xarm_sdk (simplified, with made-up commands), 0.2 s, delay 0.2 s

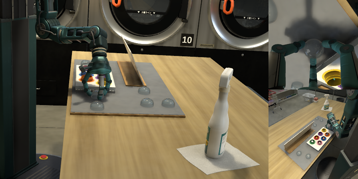R 407 -65 27, 0 0 -100, -69 72 0, 49, tips 0 -32 152, 29 17 152, -28 16 152. Base. Camera 1205 -1396 560, -41 86 -31, 89 45 8
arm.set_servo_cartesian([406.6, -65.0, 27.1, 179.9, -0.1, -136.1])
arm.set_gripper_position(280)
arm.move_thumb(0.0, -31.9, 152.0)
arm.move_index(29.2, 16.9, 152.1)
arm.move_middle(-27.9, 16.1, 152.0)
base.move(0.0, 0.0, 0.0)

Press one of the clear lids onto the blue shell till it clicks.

arm.set_servo_cartesian([403.8, -61.7, 44.9, 180.0, -0.1, -135.7])
arm.set_gripper_position(184)
arm.move_thumb(0.0, -18.1, 147.4)
arm.move_index(12.2, 6.4, 145.4)
arm.move_middle(-11.8, 6.6, 145.8)
